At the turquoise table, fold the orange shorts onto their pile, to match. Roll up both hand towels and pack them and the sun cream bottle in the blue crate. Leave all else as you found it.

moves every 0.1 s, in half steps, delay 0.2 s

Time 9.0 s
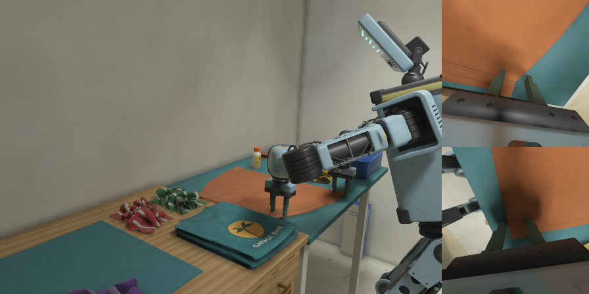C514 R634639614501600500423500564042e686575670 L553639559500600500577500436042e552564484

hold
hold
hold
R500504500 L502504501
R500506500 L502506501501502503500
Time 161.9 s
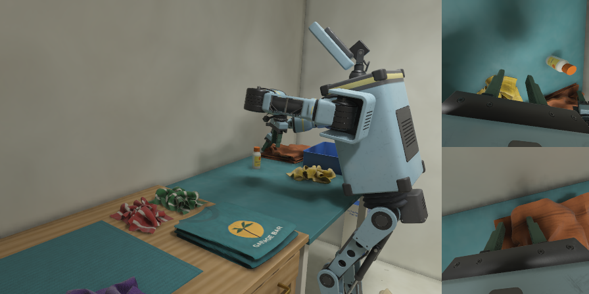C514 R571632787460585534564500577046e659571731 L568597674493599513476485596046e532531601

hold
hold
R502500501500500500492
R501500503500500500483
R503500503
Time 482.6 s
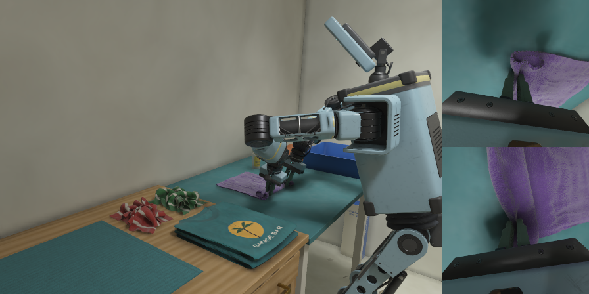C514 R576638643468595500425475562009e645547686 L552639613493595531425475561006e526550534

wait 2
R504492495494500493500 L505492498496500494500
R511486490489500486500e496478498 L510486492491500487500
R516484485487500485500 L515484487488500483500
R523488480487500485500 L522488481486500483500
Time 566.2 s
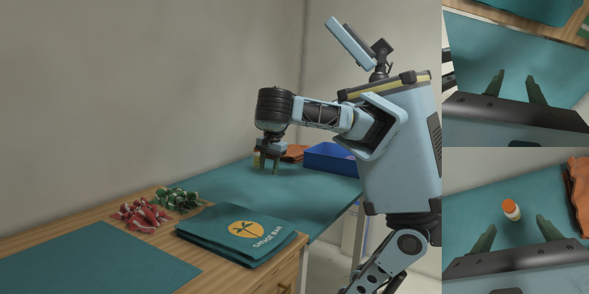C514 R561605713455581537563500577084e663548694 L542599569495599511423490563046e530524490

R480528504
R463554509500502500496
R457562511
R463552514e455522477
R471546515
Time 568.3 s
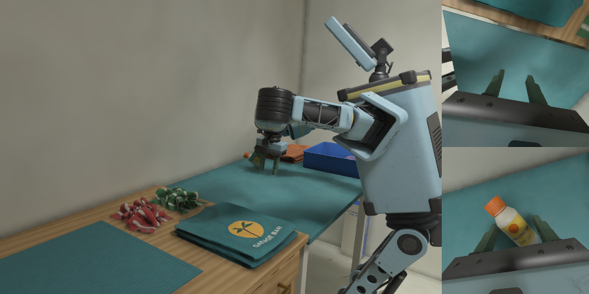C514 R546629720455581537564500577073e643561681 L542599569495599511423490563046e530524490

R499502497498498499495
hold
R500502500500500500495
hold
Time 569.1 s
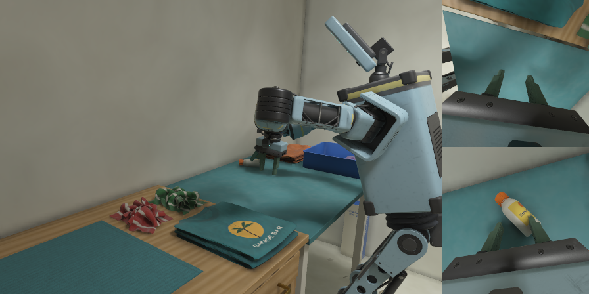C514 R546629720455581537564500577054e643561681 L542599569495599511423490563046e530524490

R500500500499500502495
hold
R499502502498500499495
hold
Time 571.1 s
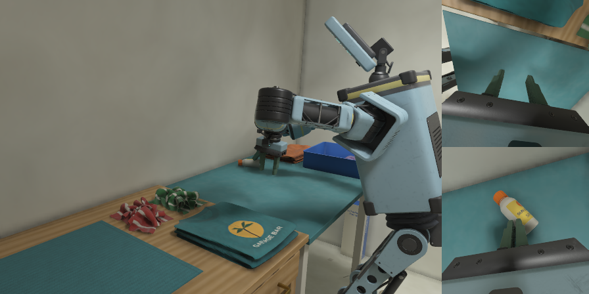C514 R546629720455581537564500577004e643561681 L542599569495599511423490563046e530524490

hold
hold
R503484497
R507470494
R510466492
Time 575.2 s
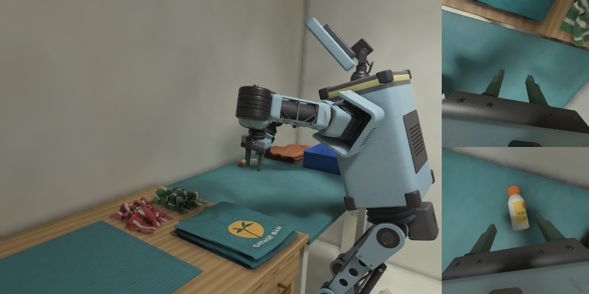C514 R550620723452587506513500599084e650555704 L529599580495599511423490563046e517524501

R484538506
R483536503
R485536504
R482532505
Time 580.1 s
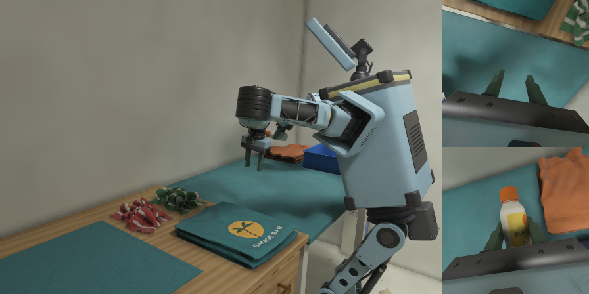C514 R580599729464588532567500574047e676543709 L529599580495599511423489563046e517524500

R577494515500536500500
R575496514500534500500
R572498515499534497500
R570498515499534497500e536492492
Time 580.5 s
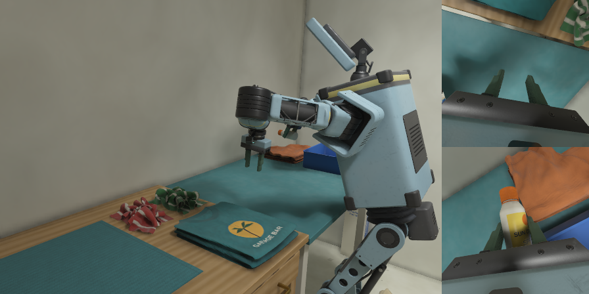C514 R597597733473587541584501554047e687543708 L528599580495599511423490563046e517524500

R567498513500534500500e537492491
R568498511500534500500
R568498511500534500500
R566500510500534500500
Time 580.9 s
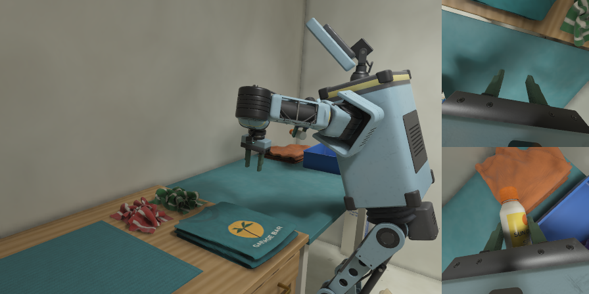C514 R612597736485588545595500531047e696542706 L528599580495599511423490563046e517524500

R561500510500532500500
R559502510500532500500
R560504508501532498500
R560506508501532498500
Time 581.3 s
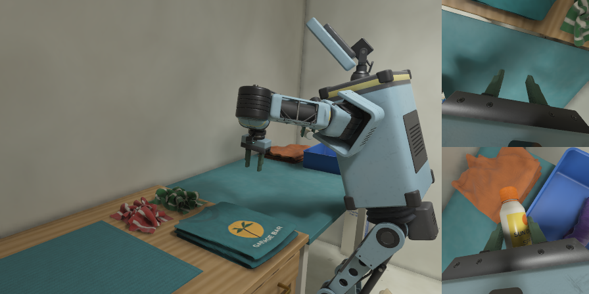C514 R627597739498588548600501504047e705542703 L528599580495599511423490563046e517524501

R558508507500530500500
R557510506500530500500
R555514505500532500500
R555516505500532500500
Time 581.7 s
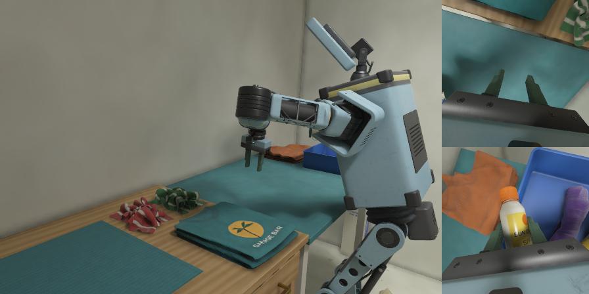C514 R638599741507588547599500484047e709542701 L528599580495599511423490563046e517524501

R553516504500532500500
R553518504501530498500
R551520504501530498500
R548520505500532500500
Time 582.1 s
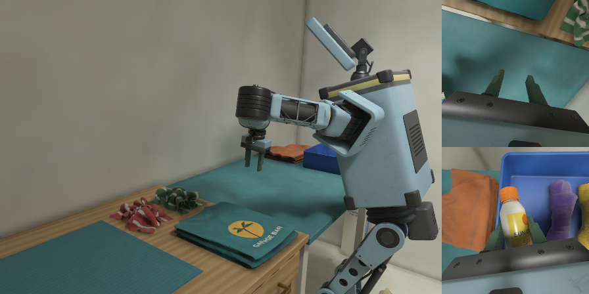C514 R651603742520588544591500458047e714542699 L528599580495599511423490563046e517524501

R545522503500532500500
R541520501500528500500
R527512499500518500500
hold
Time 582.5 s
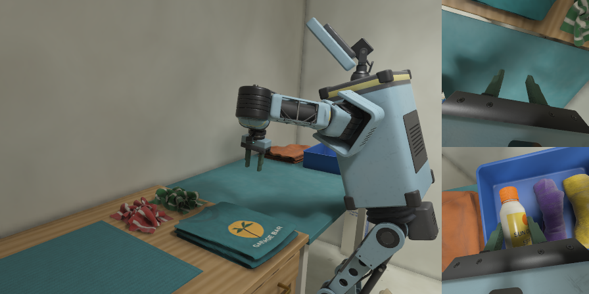C514 R660607743528588539581500441047e716543698 L528599580495599511423490563046e517524501

hold
hold
hold
R504528502
R506558501
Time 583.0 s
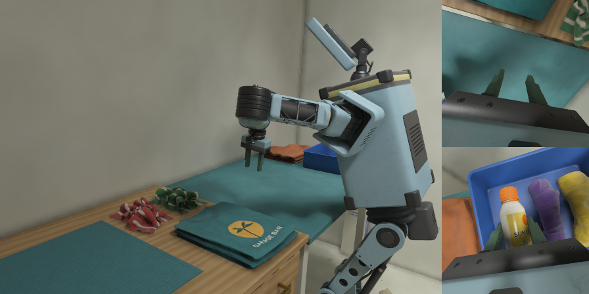C514 R662608743530588537577500436047e717543697 L528599580495599511423490563046e517524501

R508568502
R506562501
R506556501
R505554498
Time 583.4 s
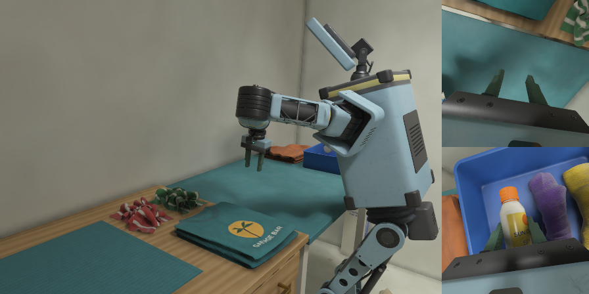C514 R664620743531588537577500436047e716544698 L528599580495599511423490563046e517524501

R505550498
R504546500e486508507
R503540499e486506507
R501532498e489504506
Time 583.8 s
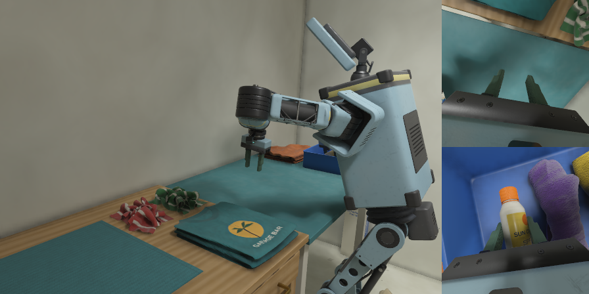C514 R665633743530588537577500436047e713547699 L528599580495599511423490563046e517524501

R501524498
R500514500
R500510500
R500506500
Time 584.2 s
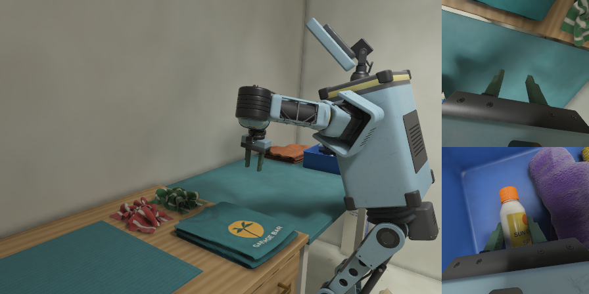C514 R665638743530588537577500437047e711548700 L528599580495599511423490563046e517524501

R500506500
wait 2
R500504500
R500504500500500500510
R500502500500500500507
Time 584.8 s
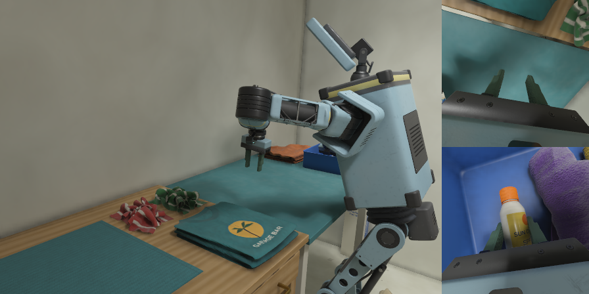C514 R665639743530588537577500437047e710549700 L529599580495599511423490563046e517524501

R499500502500500500513
hold
R500498500
hold
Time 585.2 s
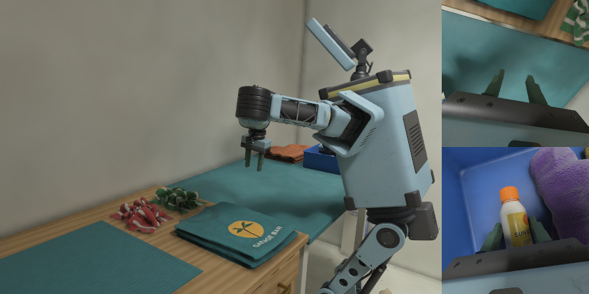C514 R665639743530588537577500437064e710549700 L528599580495599511423490563046e517524501

R500498500
R498488499
R497474497500500500503
R496456494
R493442490
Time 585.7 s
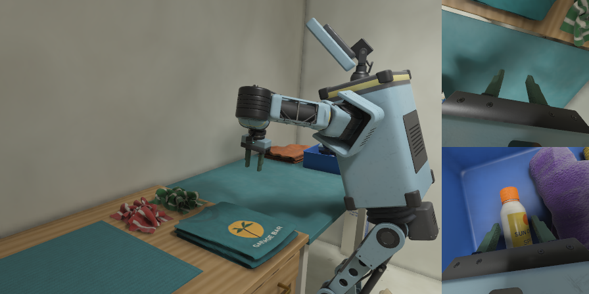C514 R665638743530588537577500437066e711548700 L528599580495599511423490563046e517524501

R491434491
R490432489500500500506
R488430488
R486430483500500500504
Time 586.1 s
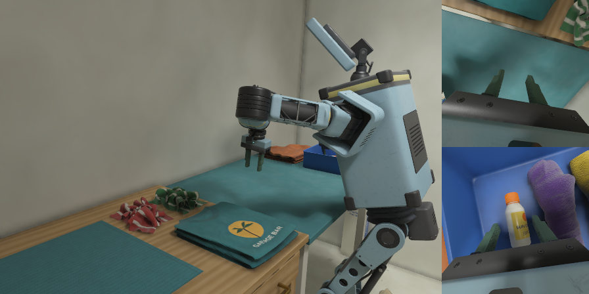C514 R663624741530588537577501437074e715545698 L528599580495599511423490563046e517524500

R481428478
R480424476499500497505
R477420474
R475424473
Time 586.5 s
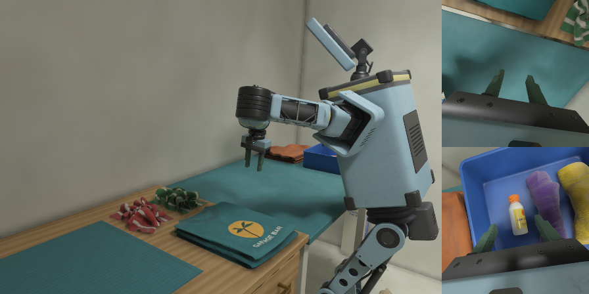C514 R661611738530588538578501437079e717543697 L529599580495599511423490563046e517524501

R484452482
R494484493
hold
hold
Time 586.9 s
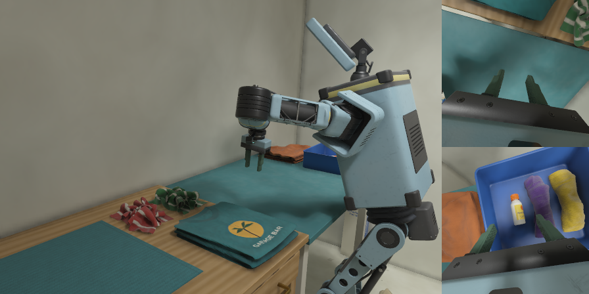C514 R656596732530588537578500437084e716541698 L528599580495599511423490563046e517524501

R479490475497488503504 L500500500500500500509
R459480450492474503508 L500500500500500500518
R449476439490466502500
R450478437490466502503 L500500500500500500512
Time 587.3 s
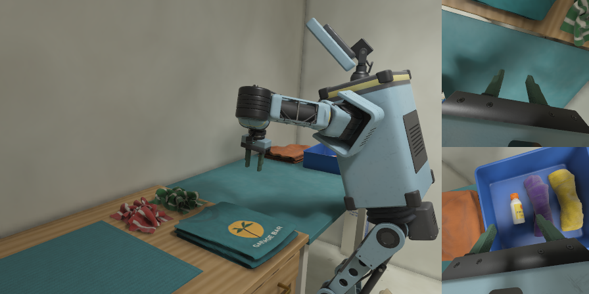C514 R655595730529588537579500439088e715541698 L529599580495599511423490563047e517524501

R451476438490468502500e482488511 L500500500
R453476439490468502504 L500500500500500500509
R450476440490466502500
R450478437490466502504 L500500500500500500509
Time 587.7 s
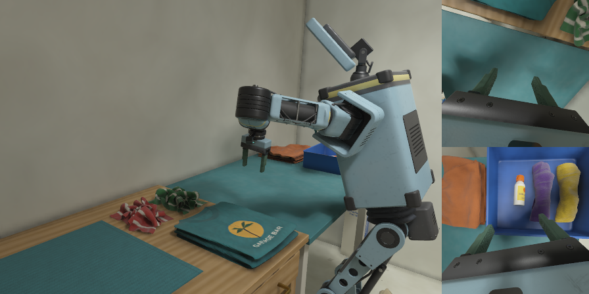C514 R644590717518591537592498461095e712540700 L529599580495599511423490563073e517524501

R450476437489468504500 L500500500
R451478438489468504503 L500500500500500500509
R451478438490466502500
R451476438490466502504e454482514 L500500500500500500510
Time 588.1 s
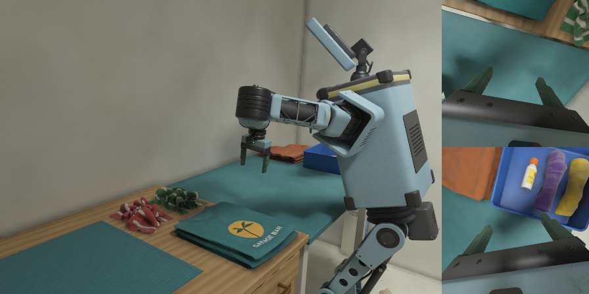C514 R633585703507594534599498485103e705538703 L529599580495599510423490563091e517524501

R450476437490468502500
R455478440490470502500
R472486461493480501500
hold
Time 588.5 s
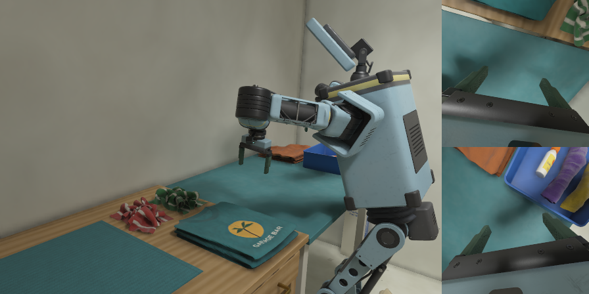C514 R622579688497596527599499513110e691535707 L529599580495599510423490563110e517524501

hold
hold
hold
hold
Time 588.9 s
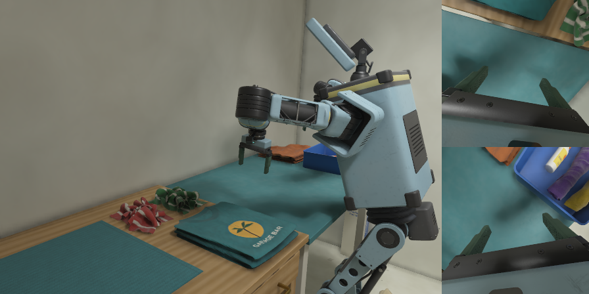C514 R620578685496597525598500519110e690534707 L529599580495599510423490563110e517524501

hold
hold
hold
hold
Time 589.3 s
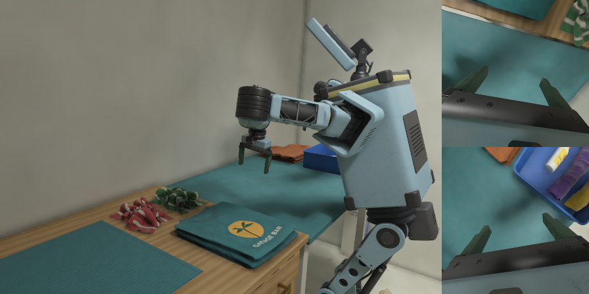C514 R620578685496597524598500518110e690534707 L529599580495599510423490563110e517524501

hold
hold
hold
hold
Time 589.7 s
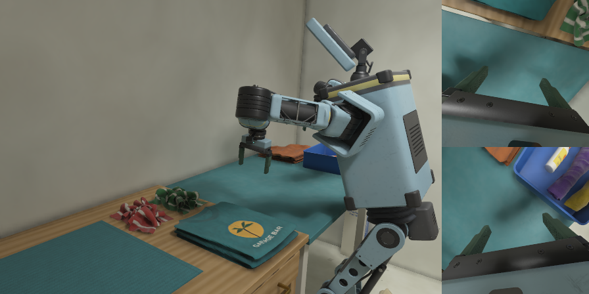C514 R620578685496597524598500518110e690534707 L529599580495599510423490563110e517524501

done
